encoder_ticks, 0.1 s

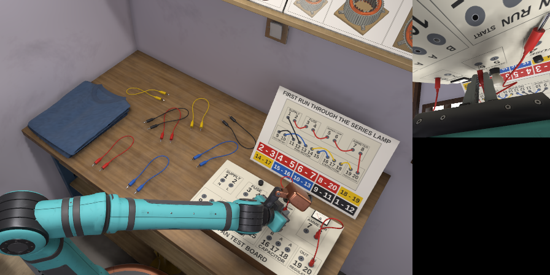R joints 74 -14 124 41 31 -55, 292 -539 90, 51 -55 -66, 73 68 0, 11. Camera -350 -359 1153, 66 6 -75, 9 -100 -1
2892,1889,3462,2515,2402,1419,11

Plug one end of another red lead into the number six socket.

2896,1884,3467,2513,2407,1419,8
